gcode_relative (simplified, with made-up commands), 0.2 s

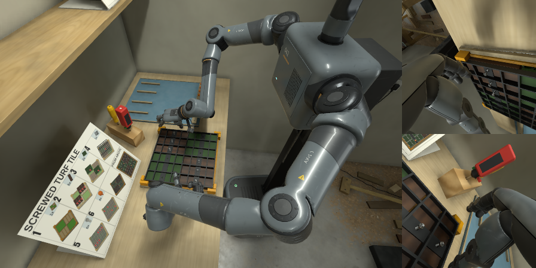R 566 -128 968, 10 -34 -94, 98 -14 15, 92, tips 17 -6 123, 29 101 125, 6 104 124, -13 41 66. L 486 196 997, -3 -97 -24, 76 -18 63, 94, tips 17 8 123, 29 -101 125, 6 -103 125, -13 -40 67. Base. Camera 448 561 1726, -3 -63 -77, -100 5 0

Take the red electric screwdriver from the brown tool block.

T1 G91 G1 X18.4 Y-1.3 Z22.7 A-0.2 B1.1 C6.6 S70.0
T1 M100 (thumb) 0.1 4.3 -0.6
T1 M100 (index) -0.4 -5.8 -0.7
T1 M100 (middle) 0.0 -6.2 0.0
T2 G91 G1 X0.0 Y0.0 Z0.0 A0.0 B0.0 C0.0 S93.9
